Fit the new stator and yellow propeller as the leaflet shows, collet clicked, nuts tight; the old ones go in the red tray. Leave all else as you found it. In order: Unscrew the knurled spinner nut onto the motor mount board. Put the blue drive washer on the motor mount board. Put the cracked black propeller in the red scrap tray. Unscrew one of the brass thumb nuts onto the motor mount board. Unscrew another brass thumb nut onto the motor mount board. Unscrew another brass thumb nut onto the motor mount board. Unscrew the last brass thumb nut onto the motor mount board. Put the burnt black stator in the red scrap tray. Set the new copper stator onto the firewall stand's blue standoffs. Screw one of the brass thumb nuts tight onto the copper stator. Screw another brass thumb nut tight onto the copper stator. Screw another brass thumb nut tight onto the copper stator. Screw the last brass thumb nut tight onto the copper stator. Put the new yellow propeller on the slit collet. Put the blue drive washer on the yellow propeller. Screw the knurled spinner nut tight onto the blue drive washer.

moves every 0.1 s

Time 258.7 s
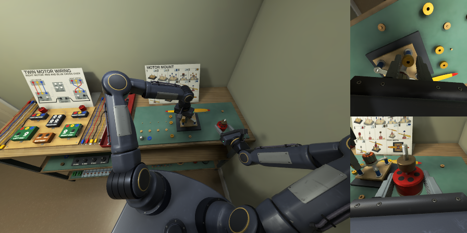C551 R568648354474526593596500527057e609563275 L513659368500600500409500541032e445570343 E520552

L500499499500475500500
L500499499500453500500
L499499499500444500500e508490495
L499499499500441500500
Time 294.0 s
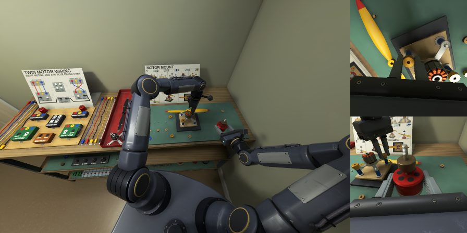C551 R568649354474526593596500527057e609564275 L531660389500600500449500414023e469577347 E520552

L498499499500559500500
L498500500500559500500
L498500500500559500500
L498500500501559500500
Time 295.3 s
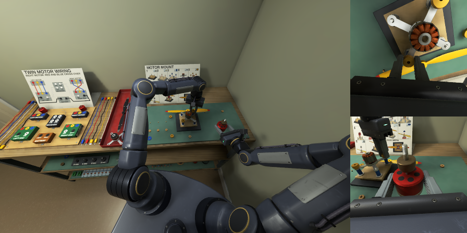C551 R568649354474526593596500527057e609564275 L531660389500600500408500538023e465583351 E520552

hold
L499500498500495500500
L499500498500475500500
L500499499500453500500e504496498
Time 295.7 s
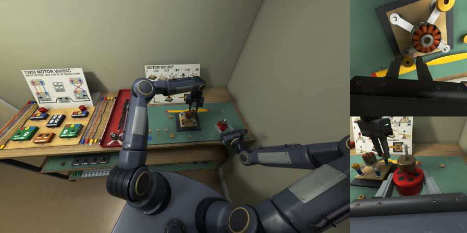C551 R568649354474526593596500527057e609564275 L531660389500600500402500522032e465582350 E520552

L500499499500444500500
L500499499500441500500
L499499499500441500500
L499499499501441500500e506494496
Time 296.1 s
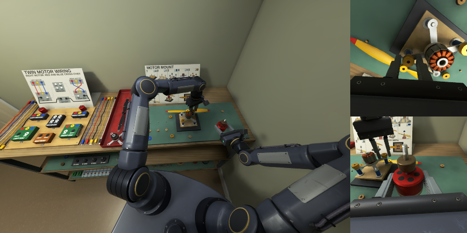C551 R568649354474526593596500527057e609564275 L531660389500600500421500439032e468579348 E520552

L499499499500441500500
L499499499500440500500
L500499499500441500500
L499499499500442500500
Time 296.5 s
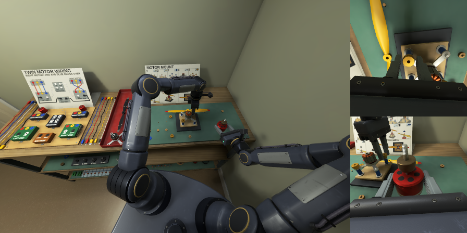C551 R568649354474526593596500527057e609563275 L531660389500600500499500400032e471575346 E520552

L499499499500442500500
L499499499500442500500
L500499499500441500500e508495495
L500499499500442500500
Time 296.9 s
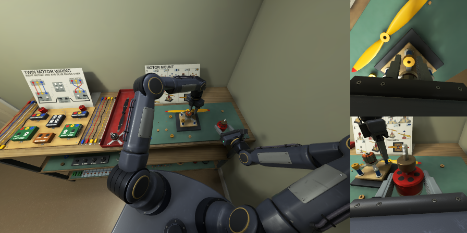C551 R568649354474526593596500527057e609564275 L531660389500600500578500437032e475571343 E520552

L499499499500442500500
L499499499501443500500
L499499499501442500500
L499499499500440499500
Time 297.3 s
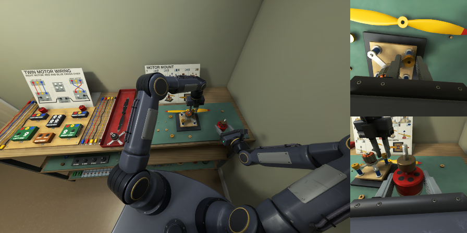C551 R568649354474526593596500527057e609564275 L531660389499600500598501520032e479568340 E520552

L499499499500441499500e509497495
L499500499500441500500
L499499499500441500500
L500499499500441500500
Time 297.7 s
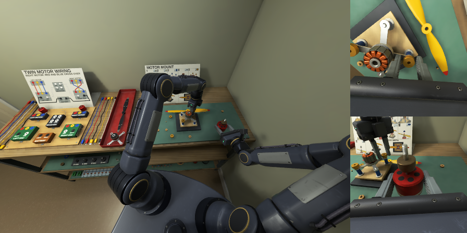C551 R568649354474526593596500527057e609564275 L531659389500600500545500589032e484566336 E520552

L499499499500441500500
L499500499500445500469
L499499499501467500500
L500499499501488500500
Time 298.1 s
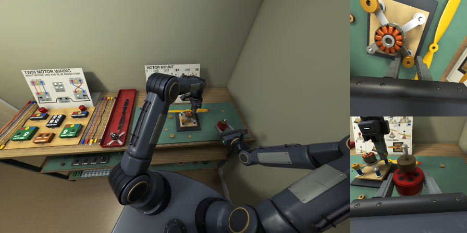C551 R568649354474526593596500527057e609564275 L531660389500600500473500596026e489564333 E520552

L499499499
L499499499500504500500
L499499499500525500500e491503507
L499499499500548500500
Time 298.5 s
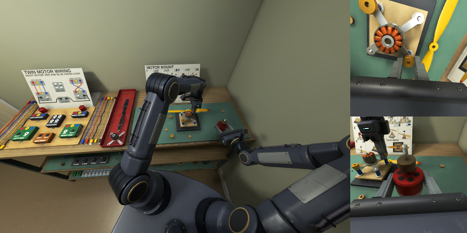C551 R568649354474526593596500527057e609564275 L531660389500600500487500599023e488565334 E520552

L499499499500557500500
L499499499500559500500
L499499499500558500500
L499499499500559500500
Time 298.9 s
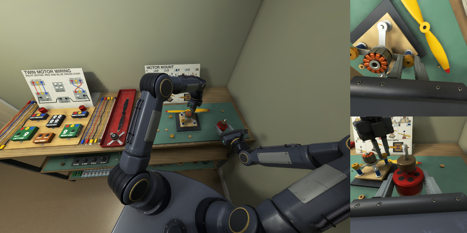C552 R568649354474526593596500527057e609564275 L531660389500600501569500573023e482566337 E520552

L499499499500559500500
L499499498500559500500
L499499498500558500500e488510511
L499499498500558501500
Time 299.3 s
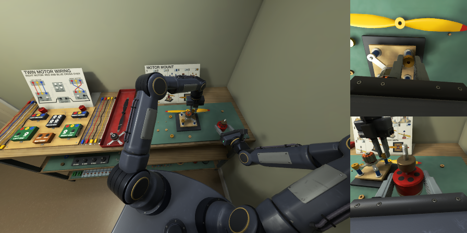C552 R568649354474526593596500527057e609564274 L531660389500600501600500502023e477569341 E520552

L498499498499557501500
L498499498499559501500
L498499498500559500500
L498499498500560500500
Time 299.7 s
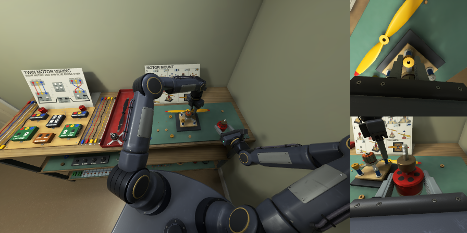C552 R568649354474526593596500527057e609564274 L531660389500600500556500417023e473572344 E520552

L498499499500559501500
L498499499500559501500e492512508
L498499499500559501500
L498499499500559500500
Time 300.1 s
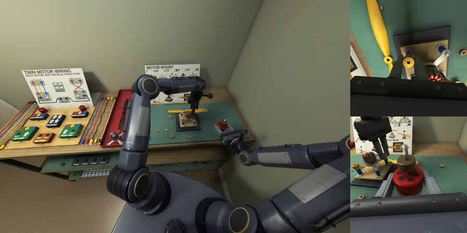C552 R568649354474526593596500527057e609564275 L531660389500600500470500404023e469577347 E520552

L498499499500559500500
L498499499500558500500
L498499499500559500500
L499499498500561500500e494513506
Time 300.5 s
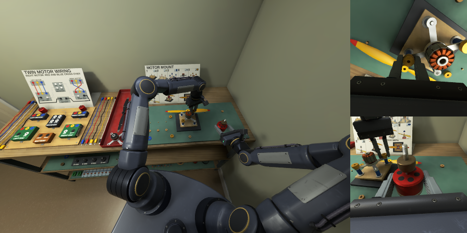C552 R568649354474526593596500527057e609564275 L531660389500600500412500452024e467580349 E520552

L499500498500561500500
L498500498500556500500
L498500499500535500500
L498500499
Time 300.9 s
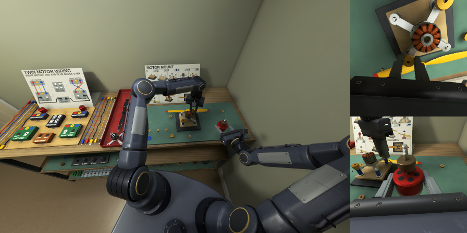C551 R568648354474526593596500527057e609563275 L531659389500600500407500536023e465583351 E520552

hold
hold
L498500499500501500511
hold
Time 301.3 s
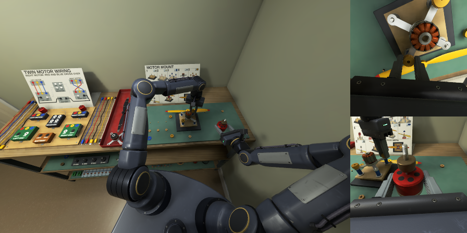C551 R568648354474526593596500527057e609563275 L531659389500600500407500538023e464583351 E520552

hold
hold
hold
hold
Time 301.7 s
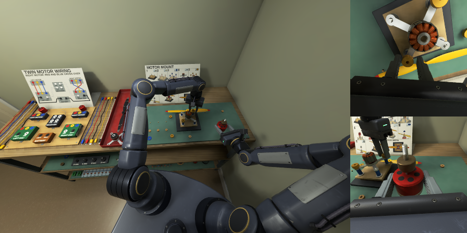C551 R568648354474526593596500527057e609563275 L531660389500600500407500538034e464583351 E520552

L500493498500497500500
L499481499500493500500
L495473499500486500500
L490473499500478500500
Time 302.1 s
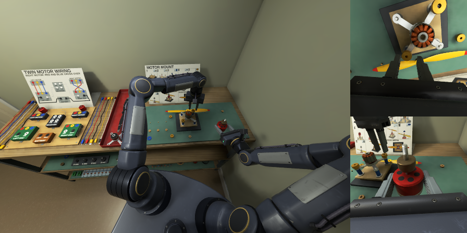C551 R568648354474526593596500527057e609563275 L530651389500600500403500523034e464580349 E520552

L483477499500473500500
L475483500500470500500e482486493
L465490500500465500500e475487492
L456496500500457500500e471484489
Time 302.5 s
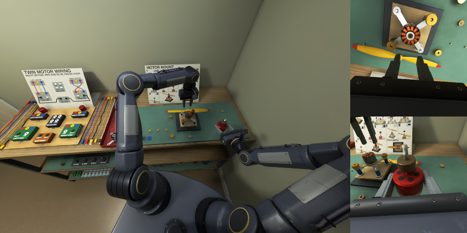C551 R568649354474526593596500527057e609563275 L517645390500600500404500472034e456572345 E520552

L453503500500454500500e472485488
L455510500500456500500
L461516500500458500500
L466522500500460500500
